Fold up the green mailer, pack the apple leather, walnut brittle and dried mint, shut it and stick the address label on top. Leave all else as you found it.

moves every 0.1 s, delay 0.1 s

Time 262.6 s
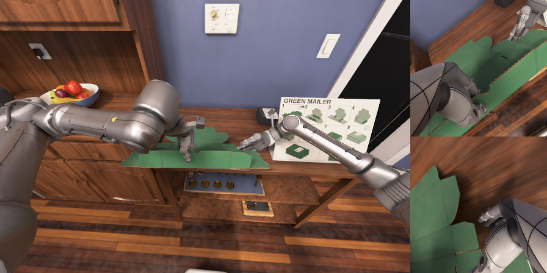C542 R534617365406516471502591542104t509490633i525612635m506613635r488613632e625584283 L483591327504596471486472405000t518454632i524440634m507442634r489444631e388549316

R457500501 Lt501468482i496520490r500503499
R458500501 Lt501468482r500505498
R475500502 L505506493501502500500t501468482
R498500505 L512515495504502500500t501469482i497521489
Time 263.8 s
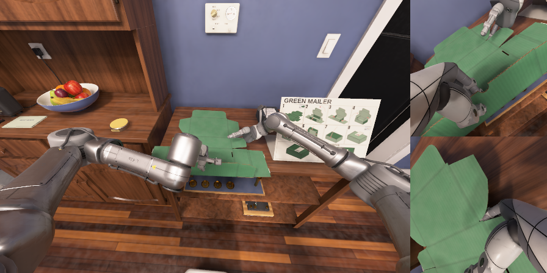C542 R528619383404522486511584552088t511502634i524600636m506612635r489613632e615586291 L495621338505600496484497401000t518454631i525440634m506442634r489443632e399573318

R496507511510512499500t500507500i501495500m500492500 L501521515506500499500t501469483m500505497r500504498
R496507506507509500500t500508500i500492500m500493500r500501500 L501511512t501473487i497519491m500505498r500506498
R496505502504507500500t500508500m500494500r500502499 L501504508t500487495i498509497m500502499r500502499
R496504499t500507500i501495500m500496500r499503499 L501501505t500499500i499500500m499500500r500498501
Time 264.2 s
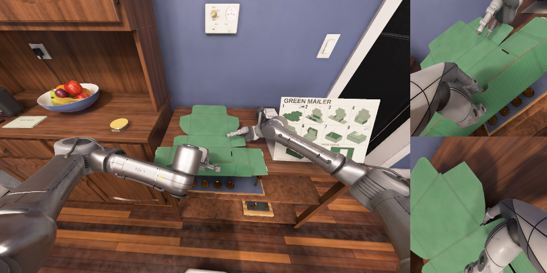C542 R528621389403526501521577560076t512509635i524598636m506604636r489606633e616588290 L496628344505600503484503401000t518455632i530441634m507443634r489445631e399580316

Rt500507500i501494500m500496500r499503499 Lt500498499i496499500m500498500
Rt500508499i501494500m500496500r499502499 Lt500498499i499499500m500498500r500497501
Rt499492499i501502499m500495500r499498499 L500500501t500498498i499498500m500498500r500497500
R498503497500501501500i500505499r499493500 Lt500499499i499497500m500497501r500497500
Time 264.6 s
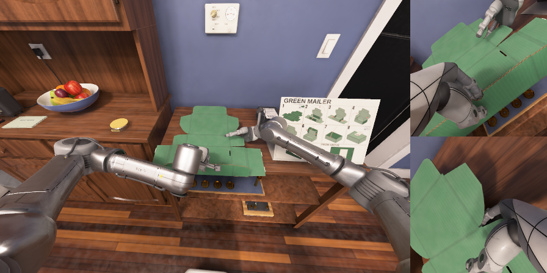C542 R527622389403526503522576561062t513517635i525592636m506599636r490605632e615589289 L496628344506600503484504401001t517458633i526440635m506441634r489442632e399580316

Rr499491499 Lt499504499i500494500m500493500r500493500
Ri500503500r499492499 Lt498512501i500490501m500490501r500488500
Rt500498500r499495499 Lt497518502i500487501m500488501r500490499
Lt497516502i500487501m500487501r500487499
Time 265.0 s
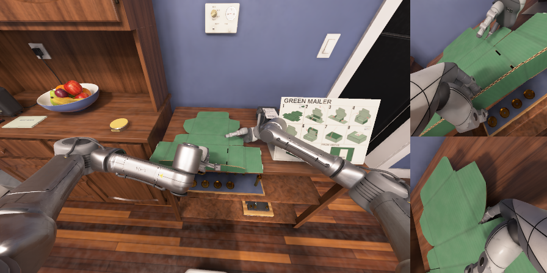C542 R527622389403525504522577560075t511506634i525598635m506596636r489595631e615590289 L496628345506600503484504401017t516465633i525431635m506432635r489432632e399580316

Ri500499500r500502500 Lt498513501i500487500m500488500r500488500
Ri500498500r500503501 Lt498510500i500488500m500488500r500487500
Lt498510500i500489500m500489500r500487500
Ri500498500r500502500 Lt499508500i500492500m500491500r500490500
